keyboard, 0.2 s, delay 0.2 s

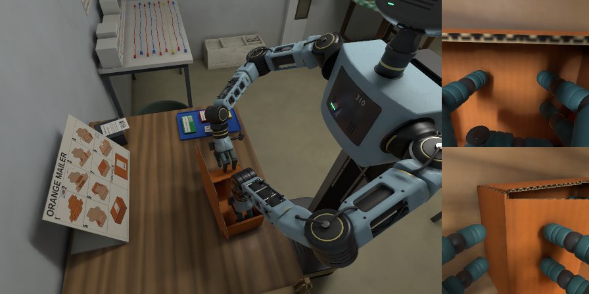R 27 817 580, 19 84 -51, 28 -54 -79, 48, tips 19 -32 116, 19 32 117, -19 32 117, -19 -34 118. L 70 877 429, -2 100 4, 35 4 -94, 46, tips 19 28 131, 19 -34 131, -19 21 85, -19 34 132. Base. Camera 897, 0 76 65, 100 0 0

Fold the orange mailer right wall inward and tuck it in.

R> f9 s1 i6 j2 x12 thumb 0 1 -2 index 0 -1 -2 middle 0 -1 -2 ring 0 1 -2
